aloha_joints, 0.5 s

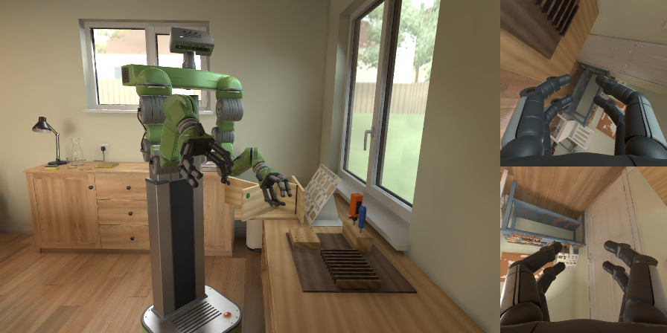R joints 17 -12 82 66 37 -105 -61, 627 -347 1193, 75 -15 -64, 20 98 0, 62, tips 19 -39 146, 18 39 147, -18 39 147, -18 -39 147. L joints -19 -35 44 107 12 -68 -146, 532 66 1020, 83 -19 -52, 53 3 85, 34, tips 18 25 147, 18 -25 147, -18 -25 146, -18 25 147. Torso joints 759. Base. Camera 1174 -774 1362, -68 70 -20, 71 70 1
[-0.335, -0.612, 0.771, 1.874, 0.209, -1.187, -2.544, 0.27, 0.018, 0.025, 0.147, 0.018, -0.025, 0.147, -0.018, -0.025, 0.146, -0.018, 0.025, 0.147, 0.299, -0.202, 1.435, 1.151, 0.650, -1.826, -1.061, 0.49, 0.019, -0.039, 0.146, 0.018, 0.039, 0.147, -0.018, 0.039, 0.147, -0.018, -0.039, 0.147, 0.759, 0.000, 0.000, 0.000]

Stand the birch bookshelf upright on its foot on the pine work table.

[-0.657, -0.689, 0.558, 1.946, -0.392, -0.846, -2.277, 0.27, 0.018, 0.025, 0.147, 0.018, -0.025, 0.146, -0.018, -0.025, 0.147, -0.018, 0.025, 0.147, 0.299, -0.200, 1.432, 1.149, 0.649, -1.824, -1.063, 0.49, 0.019, -0.039, 0.146, 0.018, 0.039, 0.147, -0.018, 0.039, 0.147, -0.018, -0.039, 0.147, 0.759, 0.000, 0.000, 0.000]
